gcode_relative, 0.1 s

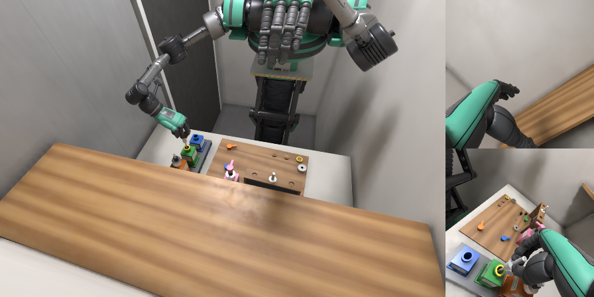R 483 -318 221, -3 2 -100, 1 100 2, 2, tips 15 37 124, 24 55 126, 6 53 124, -10 42 60, -21 40 55. L 582 2 625, 49 0 -87, -87 0 -49, 96, tips 15 12 123, 21 -106 124, 4 -106 125, -13 -107 122, -28 -104 102. Base. Camera 980 46 855, -57 -23 -78, -28 96 -8

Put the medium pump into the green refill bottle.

T1 G91 G1 X-0.2 Y0.1 Z-7.6 A0.0 B0.0 C0.0 S0.0
